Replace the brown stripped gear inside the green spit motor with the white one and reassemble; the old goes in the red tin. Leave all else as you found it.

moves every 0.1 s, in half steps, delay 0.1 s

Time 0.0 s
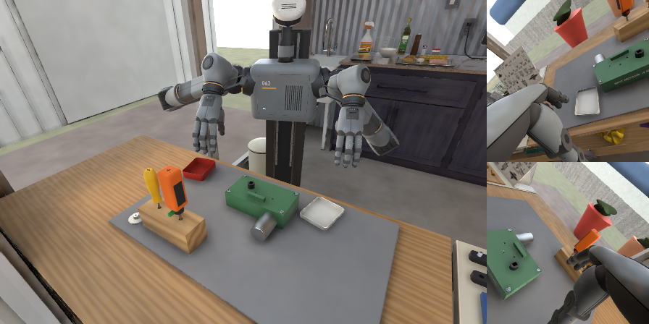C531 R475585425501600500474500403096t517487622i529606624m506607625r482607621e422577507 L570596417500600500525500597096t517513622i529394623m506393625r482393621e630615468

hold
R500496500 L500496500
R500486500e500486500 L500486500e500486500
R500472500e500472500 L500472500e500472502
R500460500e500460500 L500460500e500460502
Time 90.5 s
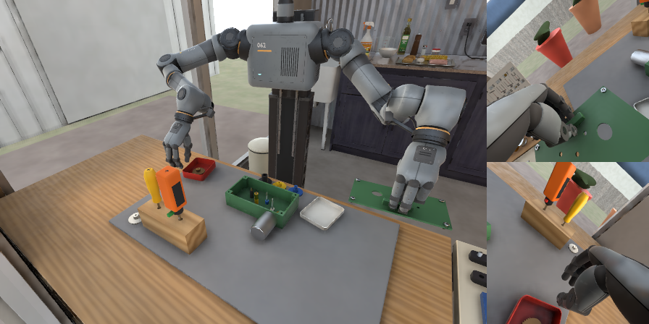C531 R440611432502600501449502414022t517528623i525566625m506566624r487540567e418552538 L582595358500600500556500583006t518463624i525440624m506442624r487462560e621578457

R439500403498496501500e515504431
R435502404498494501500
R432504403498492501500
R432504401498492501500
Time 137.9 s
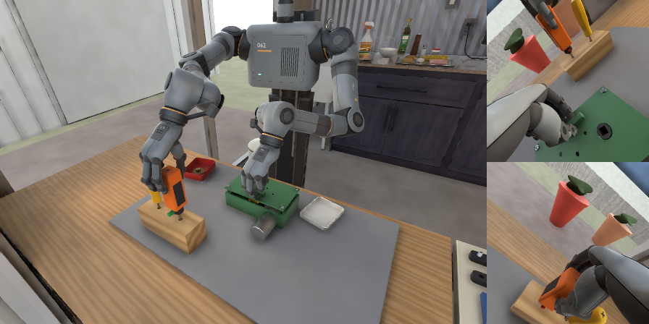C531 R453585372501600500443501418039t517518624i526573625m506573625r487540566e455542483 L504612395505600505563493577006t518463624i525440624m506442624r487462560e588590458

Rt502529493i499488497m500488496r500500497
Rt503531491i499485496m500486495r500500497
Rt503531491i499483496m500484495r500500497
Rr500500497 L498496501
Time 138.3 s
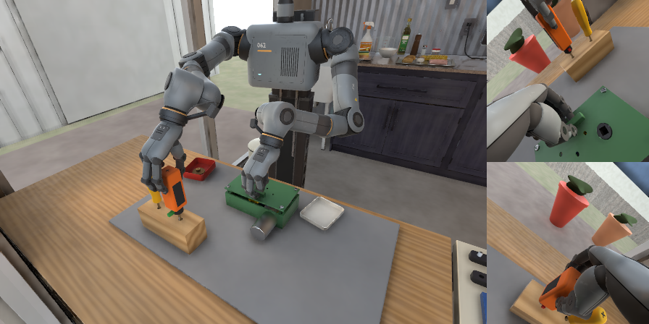C531 R453585372501600500443501418036t516520623i526573625m506573624r487540563e455542483 L504612395505600505563493577006t518463624i525440624m506442624r487462560e588590458

Rr500500497
Rr500500497
hold
Rr500501498
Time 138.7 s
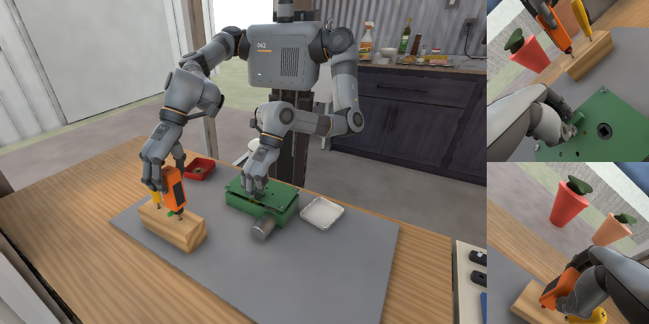C531 R453585372501600500443501418036t516520624i526572625m506573624r487541559e455542483 L504611395505600505563493577006t518463624i525440624m506442624r487462560e587590458

hold
L502502499502500499500
Rr500501499 L502506499
L500508500
L501508502
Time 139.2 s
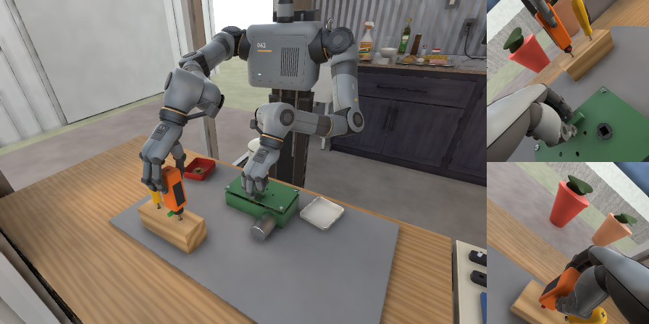C531 R453585372501600500443501418036t516520624i526572625m506573624r487542557e455542483 L504613395505600506563492577006t518463624i525440624m506442624r487462560e587590458

L500506500
L500502500
L500500500
L499500502
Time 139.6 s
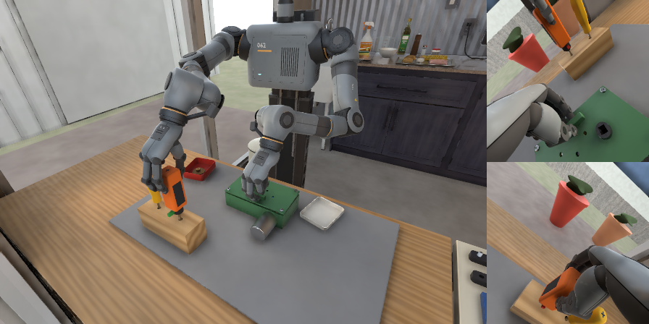C531 R453585372501600500443501418036t516520624i526572625m506573624r487542557e455542483 L504614394505600506563492577006t518464624i525440624m506442624r487462560e588591459

Rt504531490r500501499
L500502500
L500506500
L501506502
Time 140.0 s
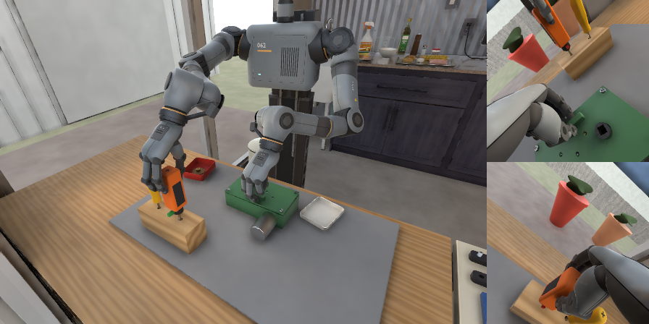C531 R453585372501600500443501418036t516520623i526573625m506573625r486543556e455542483 L504615394505600506563492577006t518464624i525440624m506442624r487462560e588591459

L501502502
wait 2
R500494500 Lt502484495i499507498m500507497
R500488500 Lt500501500i500501500m500501500
R501478502 Li500499500m500499500
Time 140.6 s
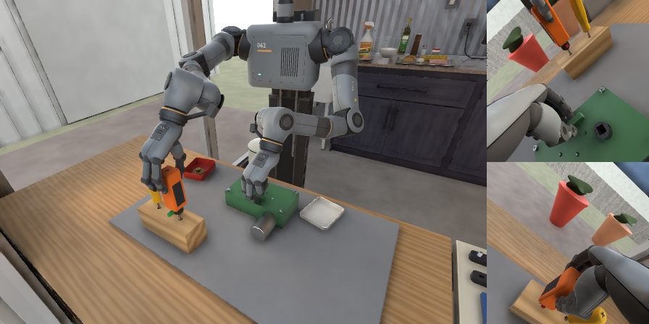C531 R453585372501600500443501418036t516520623i526573625m506573625r486543556e455542483 L504615395505600506563492577007t518465624i525440624m506442624r487462560e588591459

R501468502 Lt500501500i500498500m500498500
R501450502 L501498502t500501500i500497500m500498500
R502438501 L501494502t500502500i500497500m500497500
R502428501 L502474499501500502500t500510499i501490500m500492500r500499503
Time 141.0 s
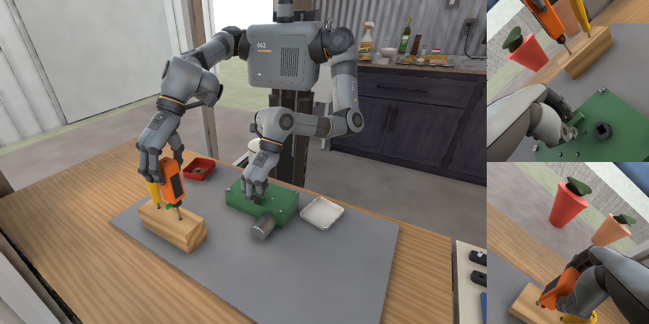C531 R453576372501600500443501418036t516520623i526573625m506573625r486543556e455538483 L504615395506600506563492577012t518467624i525437624m506439625r487462560e588591459

R509428502 L507454496502500506500t499514499i501486500m500487500r500499504
R543442504 L522454490506496515500t499517500i502483501m500484500r500499504
R582464510500498500500 L538466481513490523500t499517500i502482501m500483500r500498504
R607482511500492500500e513498494 L549476475517488529500t500517500i502482500m500482500
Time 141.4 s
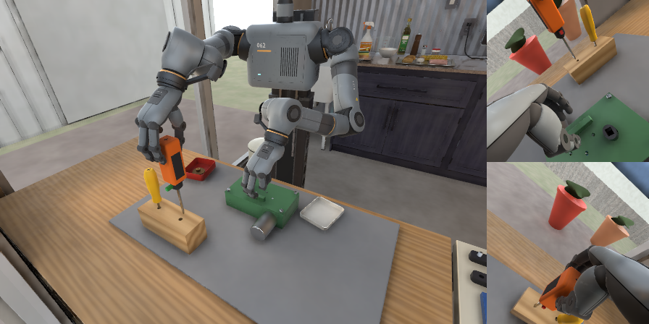C531 R461564373501600500444501417036t516520623i526573625m506573625r486543556e456534481 L507607392495599511561494579049t517485624i527418625m506421625r487461564e590591459

R610494512500488500500e511498495 L552478472515488531500t500516500i501485500m500484500r500499502
R608500513500486500500 L550478473516488533500i501492500
R608502513500486500500 L549478474516488533500i500498500
R610502512500486500500 L549478475515488531500i500502500
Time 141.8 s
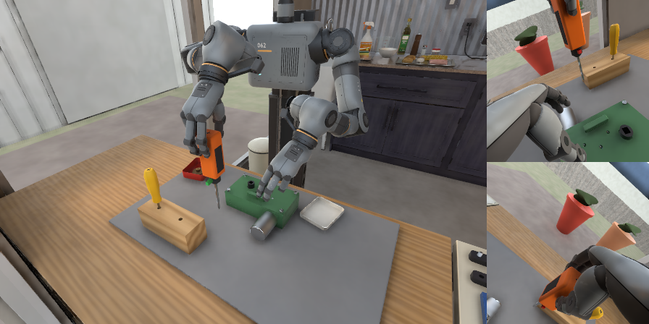C531 R485564375501600500452500412036t516520623i526573625m506573625r486543556e460535480 L518602387471593521555498584080t517501624i528404625m506406625r487460566e595593462

R610502512500486500500 L549478474515488531500
R610502514499484498500 L550480473515488531500
R608502513501484498500 L551482475515488531500
R601504512500486500500 L547480476515488531500
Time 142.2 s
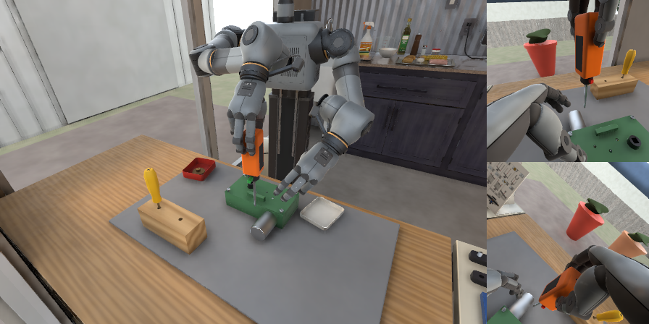C531 R508565378502600500462501407036t516520623i526573625m506573625r486543556e469536477 L528597381448581527547501588079t517501624i528405625m506405625r487460566e598594465

R591506511500488500500e541494490 L547480474516488533500
R554504507 L549480474516488533500
R518498503 L549482475517488530500
L547482476517488530500
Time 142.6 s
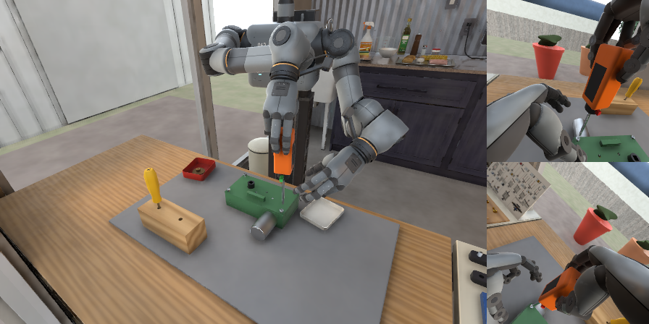C531 R521566379501600500467501406036t517520623i526573625m506573625r486543556e475535476 L538593376428562530539500592079t517501624i528405625m506405625r487460566e599594466

L541482478515488529500
L527488486507492519500
hold
hold
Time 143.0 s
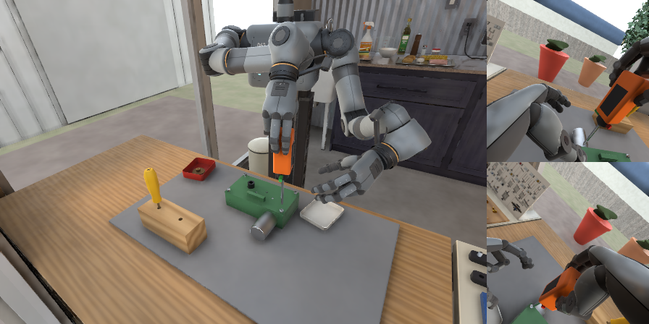C531 R521566379502600500467501406036t517520623i526573625m506573625r486543556e474535476 L543590372418549530534499594079t517501624i528405625m506405625r487460566e599595466

hold
Rt505531491
hold
L485498506
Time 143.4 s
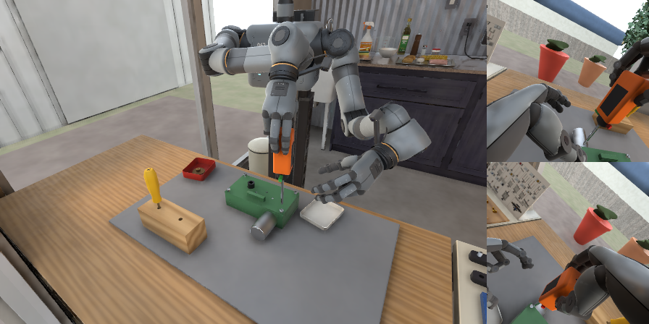C531 R521566379502600500467501406036t518520624i526573625m506573625r486543556e474535476 L543590373418550530534499594079t517501624i528405625m506405625r487460566e599595466

L458496514
L439496520499498498500
L437496520
L442496521
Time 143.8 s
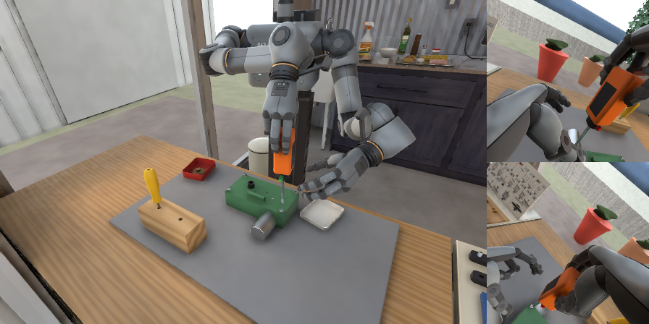C531 R521566379502600500467501406036t518520624i526573625m506572625r486543556e474535476 L532590376419551529533499594079t517501624i528405625m506405625r487460566e595596468

L447498519
L462498521
L489498526
L506500527
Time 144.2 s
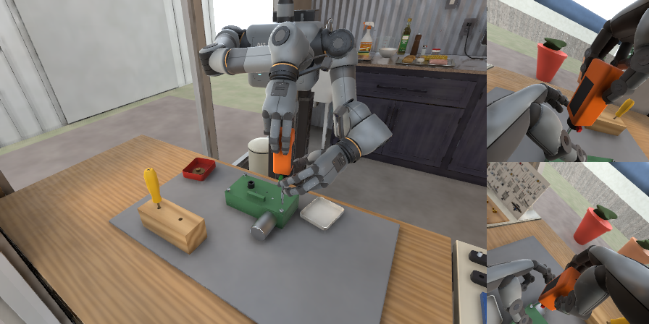C531 R521566379502600500467501406036t518520624i526573625m506572625r486543556e474535476 L525589380419551529533499594079t517501624i528405625m506405625r487460566e593598471

L509500524
Rt502531491 L506498519i500502500
Li500504500
L508500498
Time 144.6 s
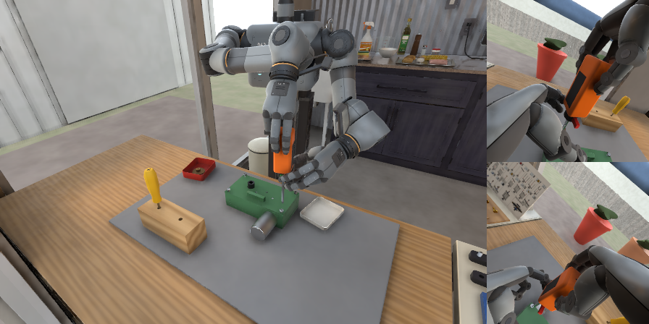C531 R521566380502600501467501406036t517520624i526572625m506572625r486543556e474535476 L526589384419551529533499595080t517501624i528403624m506405625r487460566e594599474

L516500485
L535498475i500503501
R500498500 L557498473
L558514500499500496500i500500501
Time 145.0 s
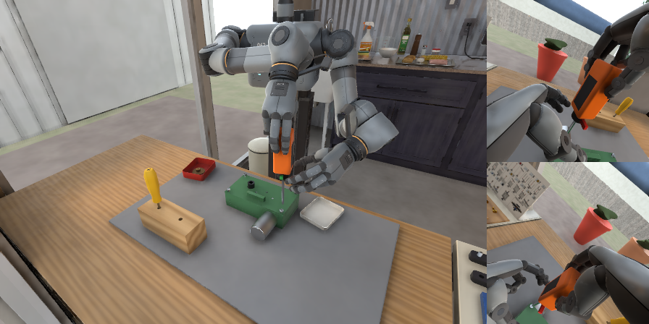C531 R521566379502600500467501406036t517520624i526572625m506572625r486543556e474535476 L533589379419551529533499594079t517501624i528406625m506405625r487460566e597598471

L538538545497500490500i500499500e521520550
L516554577494500485500e514528579
L504558584494502485500e512526586
L489556570495502489500e508518573
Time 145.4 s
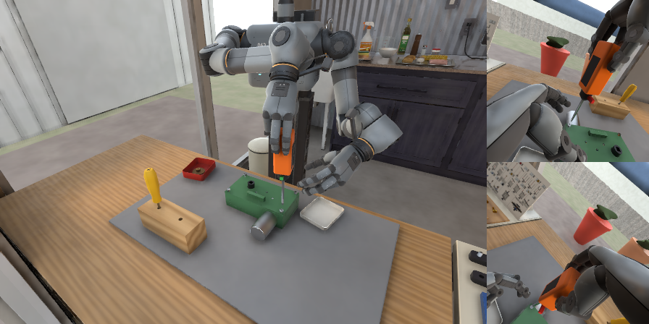C531 R521566379502600500467501406036t517520624i526572625m506572625r486543556e474535476 L539600392424559527533499594079t517501624i528405625m506405625r487460566e601602485

L468552547e514510548
L456548529499500498500e514502527
L457544519
L468538513
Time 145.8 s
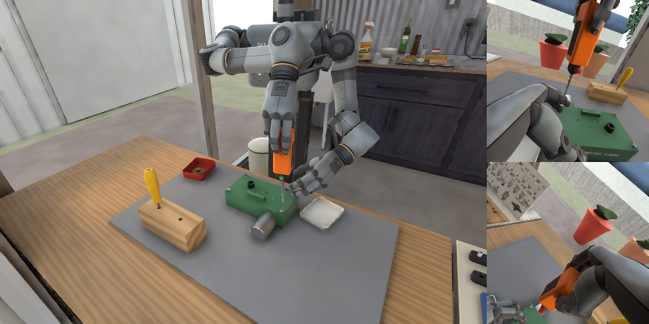C531 R521566379502600500467501406036t517520624i526572625m506572625r486543556e474535476 L531610399425561526533500594079t517501624i528405625m506405625r487460566e602604493

L483532507
L496522501
hold
L502506501
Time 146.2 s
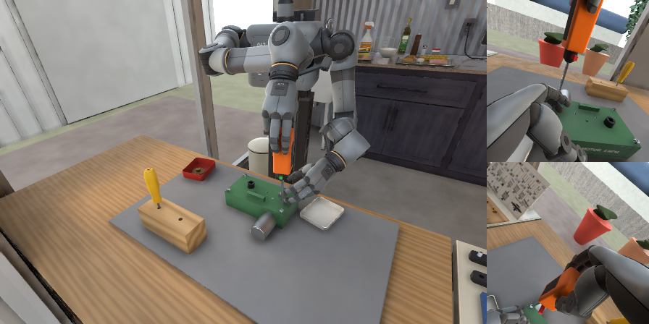C531 R521566380502600500467501406036t517520624i526572625m506572625r486543556e474535476 L529615400425561526533501594079t517501624i528405625m506405624r487460566e601604494

Lm500499500
hold
R501502498500498500500
R503510497501498502500
R503516497501498502500
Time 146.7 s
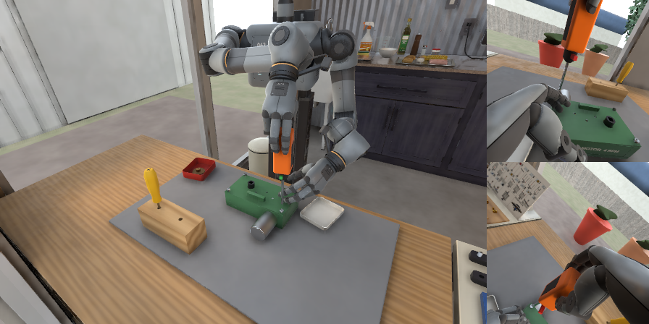C531 R521567379502600500468501405036t517520624i526572625m506572625r486543556e475536476 L529615400425561526533501594079t517501624i528405625m506405624r487460566e601604494

R502514499
R502510499
R500510500
R500514500 Lm500499501
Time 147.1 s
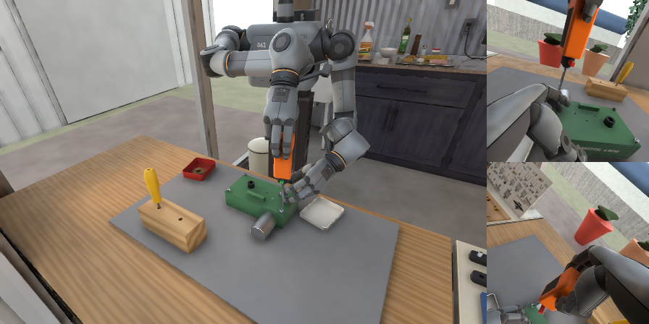C531 R521570379501600500468501405036t517520624i526572625m506572625r486543556e475537476 L529615400425561526533501594079t517501624i528405625m506405624r487460566e601604494

R500516500
R502514499t504532490
R500516500
R499516498
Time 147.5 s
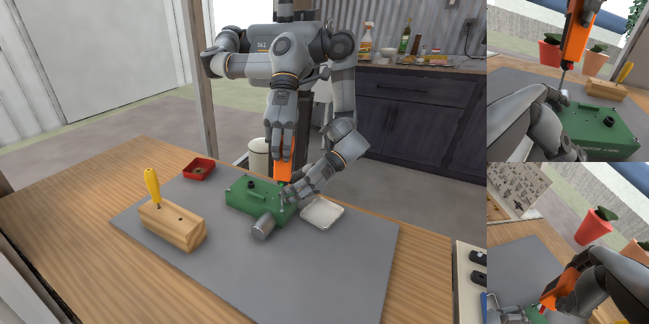C531 R522571379501600499468500405036t517520623i526572625m506572624r486543556e475538476 L529615401425561525533501594080t517501624i528405625m506404625r487460566e601604494

Lm500501500
R499516498502502501500
R499518498502504501500
R499518498502504499500 Lm500501500
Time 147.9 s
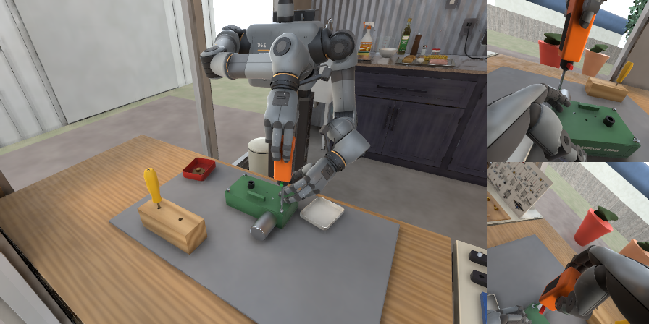C531 R522571379500600499468499405036t517520623i526572625m506572624r486543556e475538476 L529615401425561525533501594080t517501624i528405625m506404625r487460566e601604494

R498516499502506499500
R498516499502506499500 Lm500502500
R499518498502506499500
R499516498502506499500
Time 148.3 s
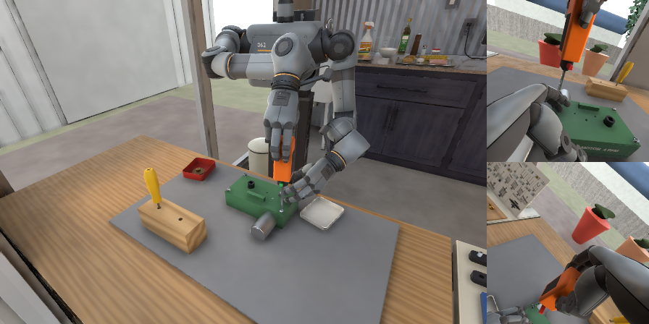C531 R522572379501600499464499407036t517520623i526572625m506572624r486543556e476538476 L529615400425561525533501594080t517501624i528405625m506404625r487460566e601604494

R498516499502506501500
R498516499502506501500
R498516499502506499500
R498516499502506499500
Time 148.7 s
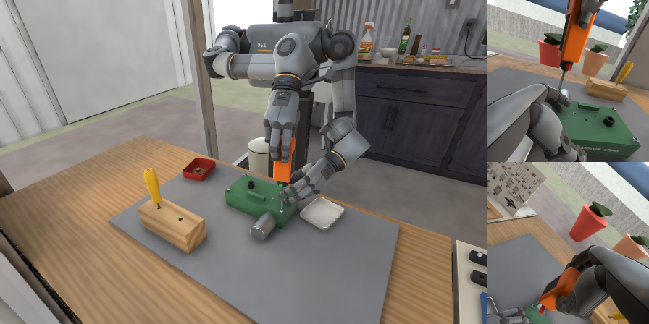C531 R521572379500600499460499408036t517520623i526572625m506572624r486543556e477538476 L529615400425561526533501594080t517501624i528405625m506404624r487460566e601604494

R499516498502508499500 Lm500503501
R499516498502508499500
R499516498502506499500
R498516499502506501500 Lm500503500
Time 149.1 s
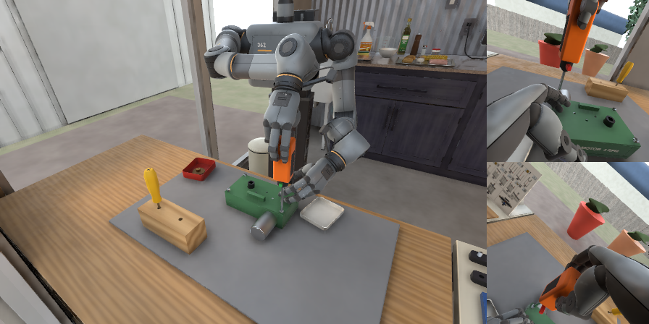C531 R522572379501600499456499410036t517520623i526572625m506572624r486543556e478538475 L529615400425561525533501594080t517501624i528405625m506404625r487460566e601604494

R498516499502506501500
R498516499502506499500
R499516498502506499500
R499516498502506499500
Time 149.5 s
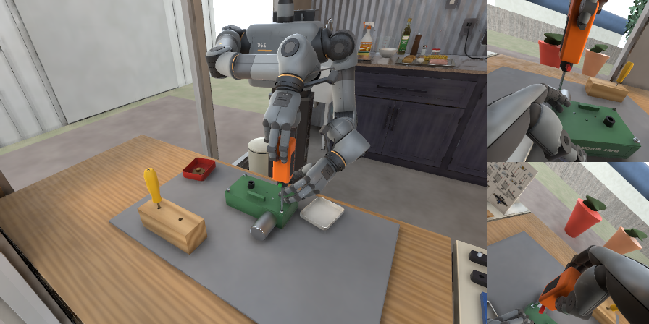C531 R521572379501600499453500412036t517520623i526572625m506572624r486543556e480538475 L529615400425561525533501594080t517501624i528405625m506405625r487460566e601604494

R499516498502506499500
Lm500503500
hold
R498514499502502499500
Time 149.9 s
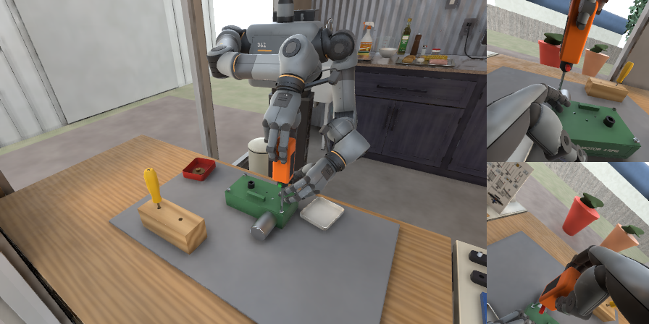C531 R521573379501600499450500413036t517520623i526572625m506572624r486543556e480538475 L529615400425561525533501594079t517501624i528405625m506405625r487460566e601604494

hold
Lm500502500
Rt509531490i499485496m500483494
Rt513532491m500482494
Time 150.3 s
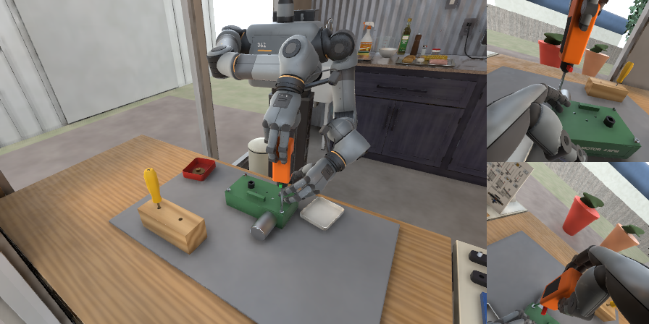C531 R522573379501600499450500413035t509520623i526570624m506574625r486543556e480538475 L529615400425561525533501594079t517501624i528405625m506405625r487460566e601604494

hold
R498512501t517533490i499489497
R498508501502504501500
R498502501502502501500
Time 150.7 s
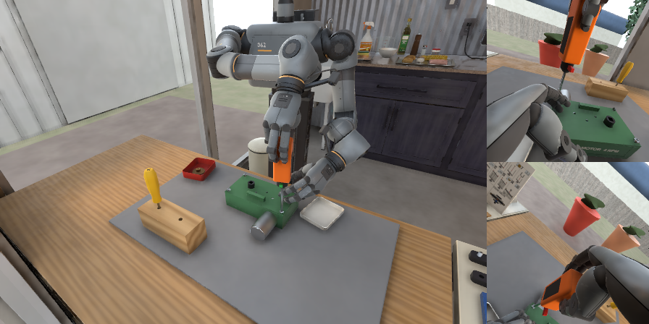C531 R522573379501600499451500413036t510519623i526569624m506574624r486543556e480538475 L529615400425561526533501594079t517501624i528405625m506405625r487460566e601604494

R498500499502494499500t516533490i499488497
R498500499502482499500 Lm500501500
R498500501500474500500
R500500500500472500500
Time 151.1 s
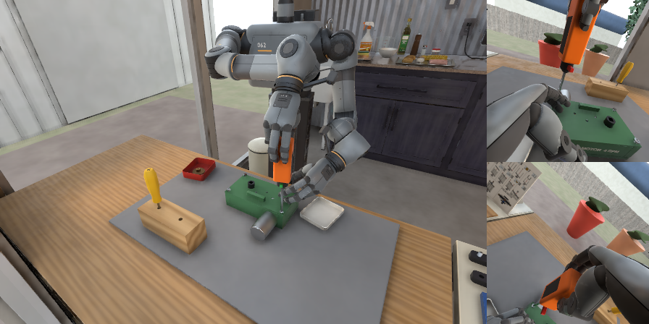C531 R521573379500600500461500408036t515519623i526571624m506573624r486543556e476539476 L529615400425561526533501594079t517501624i528405625m506406624r487460566e601604494

R501500498500472500500e476500505
R501500498500470500500i499485496m499485495
R502500499500470500500
R502500499499468498500 Lm500500501
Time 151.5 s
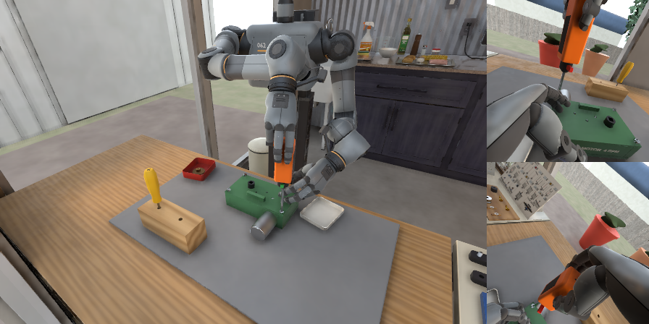C531 R521572379500600500484500401035t522519623i526572625m506571624r486543556e471539477 L529615400425561526533501594079t517501624i528405625m506406624r487460566e601604494

R499498498499476498500t501532490i499483496m499487496
R500492500500488500500
R502490499 Lm500499500
Rt500532490
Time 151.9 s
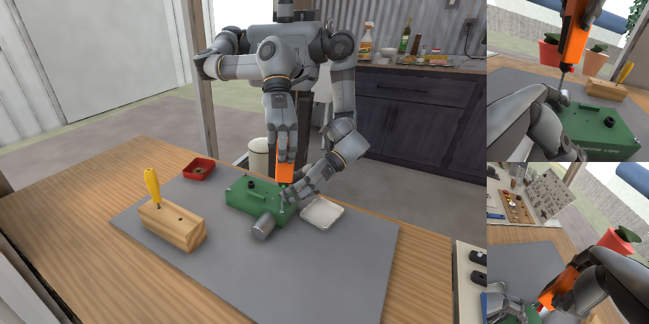C531 R522572379500600500498500400035t523520623i526573625m506571624r486543556e469539477 L529615400425561525533501594079t517501624i528405625m506406625r487460566e601604494

R500496500
Rt499532490m500487495
Lm500499500
hold
